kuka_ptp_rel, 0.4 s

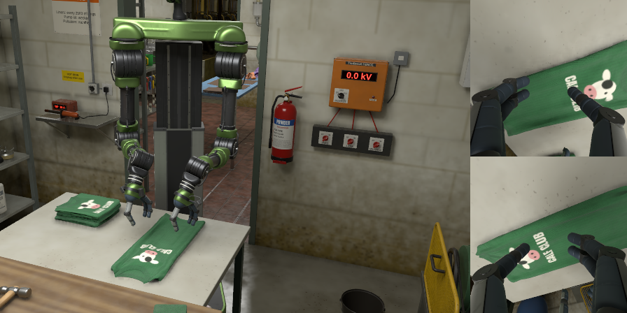R joints -14 -19 118 -26 -73 -120, 395 -172 916, 5 15 -99, -75 66 6, 59, tips 0 -39 145, 12 38 147, -12 38 147. L joints -26 -2 102 17 -64 154, 458 3 913, 0 0 -100, 64 -77 0, 60, tips 0 39 145, 12 -38 147, -12 -38 147. Torso joints 749. Base. Camera 2044 -65 1768, -93 15 -33, 15 99 4

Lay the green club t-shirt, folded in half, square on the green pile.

R: PTP_REL {A1 -4.79, A2 0.22, A3 -0.85, A4 -4.13, A5 -0.65, A6 -4.89}
R: GRIP(59.9)
L: PTP_REL {A1 0.37, A2 0.52, A3 -0.61, A4 -0.43, A5 0.14, A6 0.74}
L: GRIP(60.1)
